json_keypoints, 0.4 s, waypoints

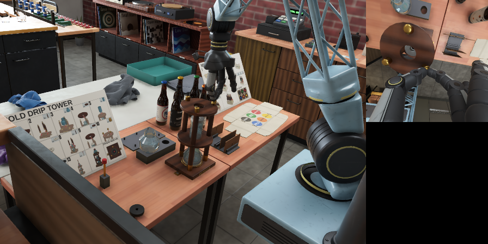R 557 -138 317, -8 -3 -100, 19 -98 1, 0, tips 0 -11 175, 30 112 168, 0 9 176, -30 105 171. Base. Camera -95 791 772, 58 -67 -46, -72 -69 10
{"arm": {"points": [566.0, -134.7, 436.4, 554.7, -128.2, 316.7, 558.5, -147.8, 317.0], "thumb": [0.0, -11.2, 174.7], "index": [30.3, 111.7, 167.8], "middle": [0.0, 8.7, 175.5], "ring": [-30.3, 105.4, 170.9]}, "base": [0.0, 0.0, 0.000]}

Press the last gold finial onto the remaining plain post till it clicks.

{"arm": {"points": [564.9, -130.5, 431.7, 553.0, -123.0, 312.1, 556.9, -143.1, 312.2], "thumb": [0.0, -1.1, 170.9], "index": [30.3, 114.1, 166.1], "middle": [0.0, -7.4, 170.0], "ring": [-30.3, 109.8, 168.3]}, "base": [-0.2, 0.0, 0.000]}
